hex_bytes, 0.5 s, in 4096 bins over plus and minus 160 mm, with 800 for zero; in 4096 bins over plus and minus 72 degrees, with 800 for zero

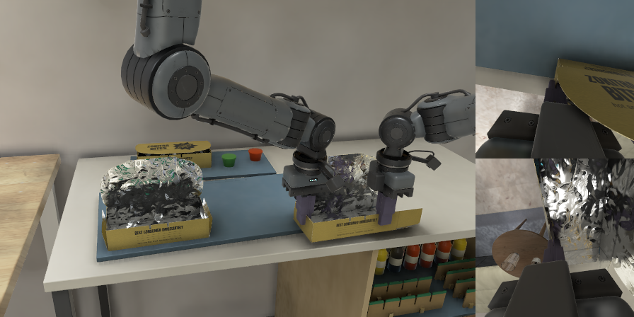R 332 480 804, 1 100 -2, -27 2 96, 0. L 156 479 802, 1 100 7, 96 -3 27, 1. Base. Camera 1387, 1 39 92, 100 -2 0

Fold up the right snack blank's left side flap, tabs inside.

7FC7FF7FE7FA8018007E77E081D8228628057FCFFC800800800
